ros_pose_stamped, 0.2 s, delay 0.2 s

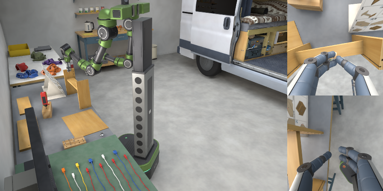R 551 -144 211, 27 8 -96, -49 -85 -21, 17, tips 0 -18 145, 12 17 147, -12 17 146. L 617 80 319, -1 1 -100, 63 -77 -1, 0, tips 0 9 145, 12 -8 146, -12 -2 144. Base. Camera -811 1781 1045, 33 -84 -43, -93 -36 -1
right_pose: {position: {x: 0.5510, y: -0.1438, z: 0.2109}, orientation: {x: -0.953, y: 0.266, z: -0.122, w: 0.073}}
right_gripper: {position: 0.0173}
right_thumb: {thumb_x: 0.0000, thumb_y: -0.0178, thumb_z: 0.1453}
right_index: {index_x: 0.0115, index_y: 0.0166, index_z: 0.1466}
right_middle: {middle_x: -0.0115, middle_y: 0.0167, middle_z: 0.1463}
left_pose: {position: {x: 0.6173, y: 0.0800, z: 0.3186}, orientation: {x: -0.942, y: -0.336, z: 0.002, w: 0.005}}
left_gripper: {position: 0.0000}
left_thumb: {thumb_x: 0.0000, thumb_y: 0.0089, thumb_z: 0.1445}
left_index: {index_x: 0.0115, index_y: -0.0076, index_z: 0.1465}
left_middle: {middle_x: -0.0115, middle_y: -0.0019, middle_z: 0.1443}
base: {forward: 0.0000, left: 0.0000, turn_left: 0.000}

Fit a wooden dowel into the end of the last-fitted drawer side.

right_pose: {position: {x: 0.5510, y: -0.1441, z: 0.2109}, orientation: {x: -0.953, y: 0.266, z: -0.122, w: 0.074}}
right_gripper: {position: 0.0178}
right_thumb: {thumb_x: 0.0000, thumb_y: -0.0184, thumb_z: 0.1458}
right_index: {index_x: 0.0115, index_y: 0.0171, index_z: 0.1468}
right_middle: {middle_x: -0.0115, middle_y: 0.0161, middle_z: 0.1463}
left_pose: {position: {x: 0.6935, y: -0.0365, z: 0.3263}, orientation: {x: -0.981, y: -0.192, z: -0.003, w: -0.002}}
left_thumb: {thumb_x: 0.0000, thumb_y: 0.0044, thumb_z: 0.1430}
left_index: {index_x: 0.0115, index_y: 0.0006, index_z: 0.1431}
left_middle: {middle_x: -0.0115, middle_y: -0.0007, middle_z: 0.1438}
